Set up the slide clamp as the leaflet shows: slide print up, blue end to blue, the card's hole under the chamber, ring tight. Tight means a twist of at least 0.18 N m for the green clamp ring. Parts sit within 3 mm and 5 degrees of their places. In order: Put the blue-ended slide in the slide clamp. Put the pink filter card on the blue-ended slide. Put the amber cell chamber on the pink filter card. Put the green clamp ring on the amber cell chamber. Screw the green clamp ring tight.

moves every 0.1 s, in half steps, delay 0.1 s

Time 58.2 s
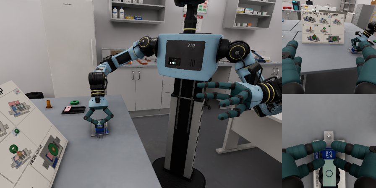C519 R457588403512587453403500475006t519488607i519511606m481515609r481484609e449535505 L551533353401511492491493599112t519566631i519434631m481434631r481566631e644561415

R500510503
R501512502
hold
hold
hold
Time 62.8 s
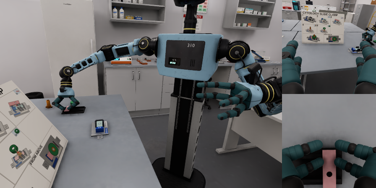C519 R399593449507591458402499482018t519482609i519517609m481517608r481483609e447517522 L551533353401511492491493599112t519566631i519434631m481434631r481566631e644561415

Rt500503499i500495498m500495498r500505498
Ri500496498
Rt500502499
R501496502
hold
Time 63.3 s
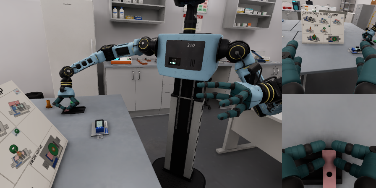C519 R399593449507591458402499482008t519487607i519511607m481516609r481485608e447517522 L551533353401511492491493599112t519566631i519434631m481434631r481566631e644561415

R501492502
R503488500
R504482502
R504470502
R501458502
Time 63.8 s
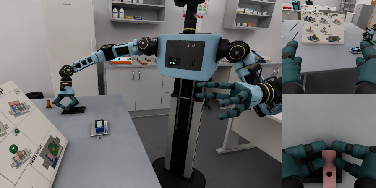C519 R399591449507591458402499482007t519488607i519511606m481516609r481484609e447516522 L551533353401511492491493599112t519566631i519434631m481434631r481566631e644561415

R501448502
R503446500
R503458500
hold
hold
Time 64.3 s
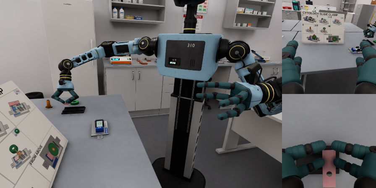C519 R399582449507591458402499482007t519488607i519511606m481516609r481484609e447511524 L551533353401511492491493599112t519566631i519434631m481434631r481566631e644561415

hold
hold
R524478486499498498500
R549460465
R579452444497496500500
R597458429497496500500
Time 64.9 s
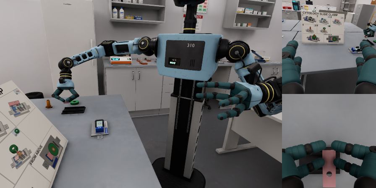C519 R400580448507590458402499482007t519488607i519511606m481516609r481484609e447509524 L551533353401512492491493599112t519566631i519434631m481434631r481566631e644561415

R608470421496496498500
R613480417496496498500
R614488416496496498500
R614492416496496498500
R614496416496496498500
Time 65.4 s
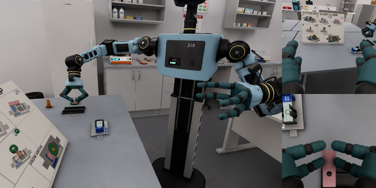C519 R421574432509590457402500479007t519488607i519511606m481516609r481484609e447510524 L551533353401511492491493599112t519566631i519434631m481434631r481566631e644561415

R613500414496496498500
R614506416496496498500
R613510414496496498500
R612520415496496498500
R604530422496496498500
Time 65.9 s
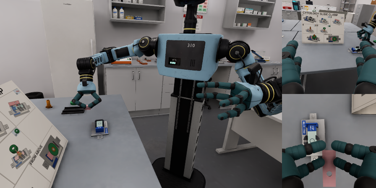C519 R440574416511589456403500477007t519488607i519511606m481516609r481484609e447523515 L551533353401512492491493599112t519566631i519434631m481434631r481566631e644561415

R580544443496498498500
R552550466
R524538486
R510522497
hold
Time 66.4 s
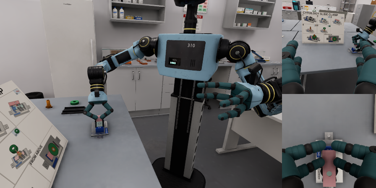C519 R457582403513588454403501475007t519488607i519511606m481516609r481484609e449534505 L551533353401511492491493599112t519566631i519434631m481434631r481566631e644561415

hold
R501500502
hold
R500500500
R500502500
R499508498
R500516500
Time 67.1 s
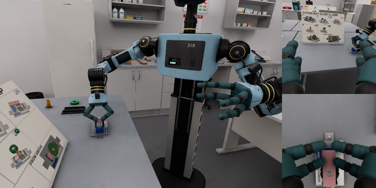C519 R457584403513588454403501475007t519488607i519511606m481516609r481484609e449534505 L551533353401511492491493599112t519566631i519434631m481434631r481566631e644561415

R501522502
R500524503
R500520503
R499514506
R499508506
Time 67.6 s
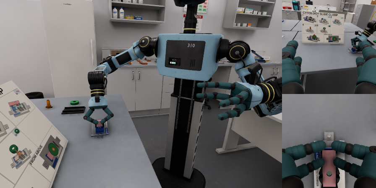C519 R457588402513588454403501475007t519488607i519511606m481516609r481484609e450536504 L551533353401511492491493599112t519566631i519434631m481434631r481566631e644561415

R499508506
R501508504
R500508503
R501508502
hold
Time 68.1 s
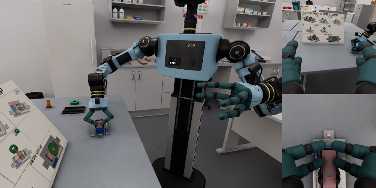C519 R457590403513588454403501475007t519488607i519511606m481516609r481484609e450536505 L551533353401511492491493599112t519566631i519434631m481434631r481566631e644561415

hold
hold
Rt500499500i500501500m500496498r500504498
Rt500494502i500506502m500502500r500498500
R500498503t500489503i500512503m500508501r500492501
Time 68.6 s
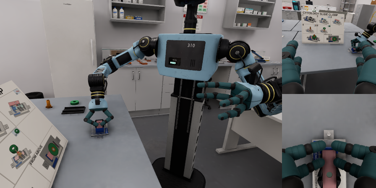C519 R457590403513588454403501475007t519488607i519511606m481516609r481485608e450536505 L551533353401511492491493599112t519566631i519434631m481434631r481566631e644561415

R500494503t500488502i500513503m500510501r500490501
R495472507500506500500t500492501r500491501
R489452512500516500500r500495501
R466442525500530500500
R443446541500540500500
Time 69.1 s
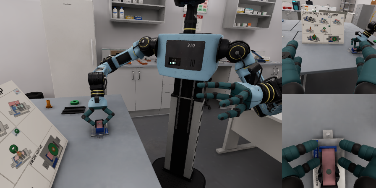C519 R456587404512588454403501478033t519475610i519524609m481525610r481475609e449535506 L551533353401511492491493599112t519566631i519434631m481434631r481566631e644561415

R419454555500548500500
R403462565500550500500
R391470572500552500500
R384474576501552502500
R382478580501552502500
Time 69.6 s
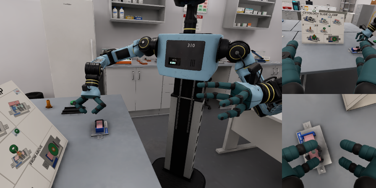C519 R443579412499588452400501505034t519475610i519525610m481525610r481475610e447523516 L551533353401511492491493599112t519566631i519434631m481434631r481566631e644561415

R378482581503552500500
R376484582503552500500
R374486583501552502500
R374488583501550502500
R374490583501550502500
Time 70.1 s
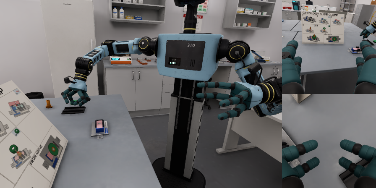C519 R418575428483588457408501539034t519475610i519525610m481525610r481475610e448508525 L551533353401511492491493599112t519566631i519434631m481434631r481566631e644561415

R376494582501550502500
R376496582501552502500
R374498583503552500500
R376500582503554500500
R378502581503554500500
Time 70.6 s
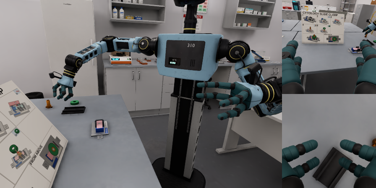C519 R391574447468589467430501571034t519475610i519525610m481525610r481475610e448503527 L551533353401511492491493599112t519566631i519434631m481434631r481566631e644561415

R381506578501554502500
R385510574501554502500
R396516568501554502500
R413524557501554502500
R434530546501550502500
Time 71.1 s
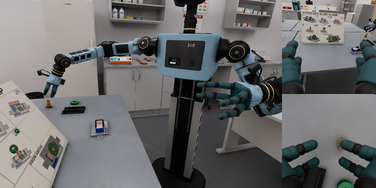C519 R367575463459589481459501591034t519475610i519525610m481525610r481475610e447513522 L551533353401512492491493599112t519566631i519434631m481434631r481566631e644561415

R460524527501536502500
hold
hold
hold
hold
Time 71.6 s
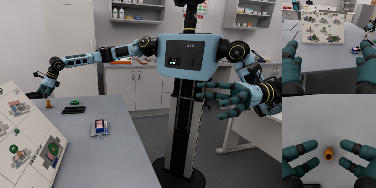C519 R357580469456589491481501598034t519475610i519525610m481525610r481475610e446520515 L551533353401512492491493599112t519566631i519434631m481434631r481566631e644561415

hold
hold
hold
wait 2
R502522499503500500500
R500544497t500505499i500495499m500495499r500505499
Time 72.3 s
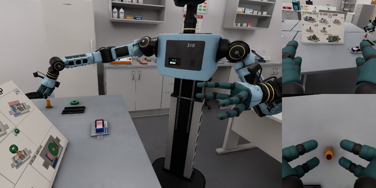C519 R358580469455589491481500598034t519475610i519525610m481525610r481475610e446520515 L551533353401511492491493599112t519566631i519434631m481434631r481566631e644561415

R500554497t500511499i500489499m500488499r500511499
R502548499t500511500i500489500
R503530500t500501499i500498499m500499499r500502499
Rt500502499i500496498m500496498r500505498
Rt500501500i500499500m500499500r500501500
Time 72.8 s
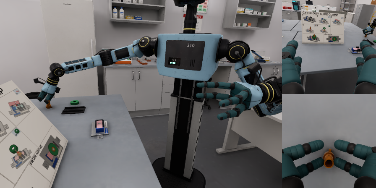C519 R357589468456589492481499598017t519483609i519517609m481517609r481483609e446525512 L551533353401512492491493599112t519566631i519434631m481434631r481566631e644561415

Rt500504499i500496499m500495499r500504499
Rt500504499i500495498m500495498r500504498
hold
Rt500502499m500496498r500505497
R501496502r500504498
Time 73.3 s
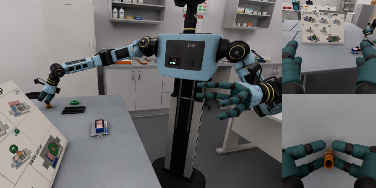C519 R357589468455589492481499598007t519488607i519511606m481514608r481485608e446525511 L551533353401511492491493599112t519566631i519434631m481434631r481566631e644561415

R501490502
R501480502r500504498
R503464500
R504452502500502500500
R504444502
R503444500
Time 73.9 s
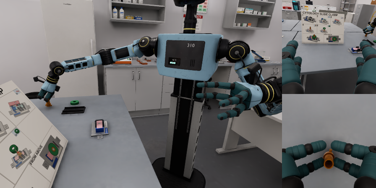C519 R357585468455589493481499598006t519488607i519511606m481514608r481485608e446523513 L551533353401511492491493599112t519566631i519434631m481434631r481566631e644561415

R501458502
R503476500
hold
hold
hold
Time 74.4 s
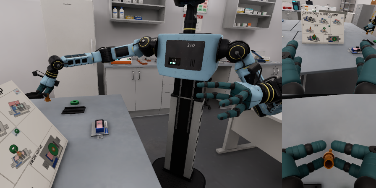C519 R357578468455589493482499598006t519488607i519511606m481514608r481485608e446520514 L551533353401511492491493599112t519566631i519434631m481434631r481566631e644561415

R531478485500496500500
R562460468500494500500
R595454449500492500500
R616460437500492500500
R631472430499492498500
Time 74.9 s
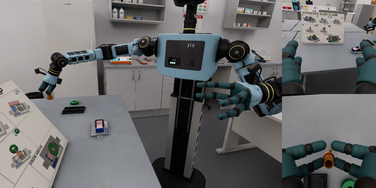C519 R366573463455589492479499598006t519488607i519511606m481514608r481485608e446516519 L551533353401511492491493599112t519566631i519434631m481434631r481566631e644561415

R636480426499492498500
R636486426
R636488426500494497500
R635490425500494497500
R635492425499492498500
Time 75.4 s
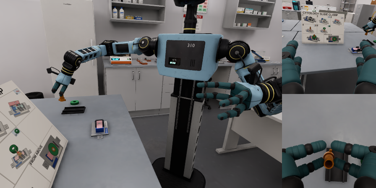C519 R391569448455589490475499597006t519488607i519511606m481514608r481485608e447510523 L551533353401511492491493599112t519566631i519434631m481434631r481566631e644561415

R635494425
R635496425499494498500
R635498425499494498500
R633500423499494498500
R633504423499492498500
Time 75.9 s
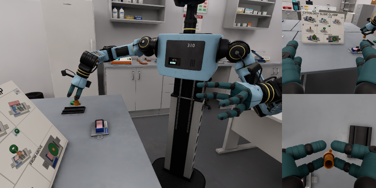C519 R417569432456589487471499596006t519488607i519511606m481514608r481485608e446519517 L551533353401512492491493599112t519566631i519434631m481434631r481566631e644561415

R632506425499492498500
R633512426499492498500
R626520430500492500500e518556408
R600534445e513534427
R566544464500494500500
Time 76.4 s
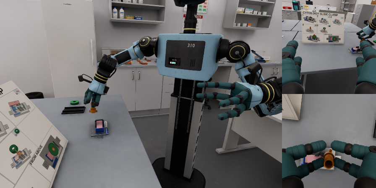C519 R442571417458589485466500594006t519488607i519511606m481514608r481485608e448534501 L551533353401511492491493599112t519566631i519434631m481434631r481566631e644561415

R536536484
R515522496
hold
R501502502
hold
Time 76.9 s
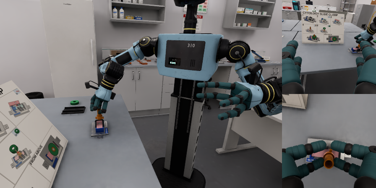C519 R449577414458589484464500593006t519488607i519511606m481514608r481485608e450536495 L551533353401511492491493599112t519566631i519434631m481434631r481566631e644561415

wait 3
R498498504
hold
hold
R500500503
hold
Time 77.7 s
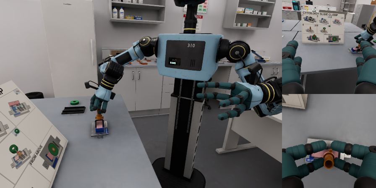C519 R448577414458589484464500593006t519488607i519511606m481514608r481485608e450536495 L551533353401511492491493599112t519566631i519434631m481434631r481566631e644561415

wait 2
R500504500
R499512498
R499518498
R500524500
R501524502
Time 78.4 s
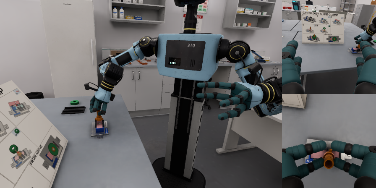C519 R448579413458589484464500593006t519488607i519511606m481514608r481485608e450537495 L551533353401511492491493599112t519566631i519434631m481434631r481566631e644561415

R501524502
R501522502
hold
hold
hold
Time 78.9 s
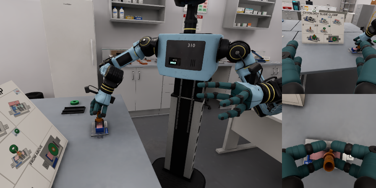C519 R448582413458589484464500593006t519488607i519511606m481514607r481486607e450537495 L552533353401511492491493599112t519566631i519434631m481434631r481566631e644561415

hold
R500496503
R500484503
R500474503
R500468503
R503474503
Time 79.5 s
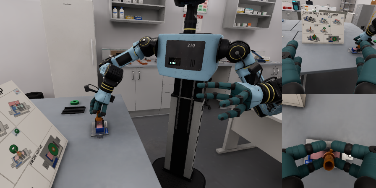C519 R448580413458590484464500593006t519488607i519511606m481514608r481485608e450537495 L551533353401511492491493599112t519566631i519434631m481434631r481566631e644561415

hold
hold
hold
hold
R498506501500500497500
R497514503501500494500
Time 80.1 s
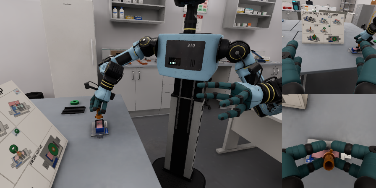C519 R448577413458589484464500593006t519488607i519511606m481514608r481485608e450536495 L551533353401511492491493599112t519566631i519434631m481434631r481566631e644561415

R497522503
R498526501
R501528502
R501526502
R503520503
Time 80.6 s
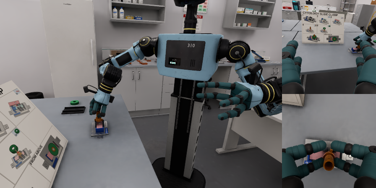C519 R448581413460590484464500593006t519488607i519511606m481514608r481485608e450537496 L551533353401511492491493599112t519566631i519434631m481434631r481566631e644561415

hold
hold
hold
R501496502
R501486502
R501474502
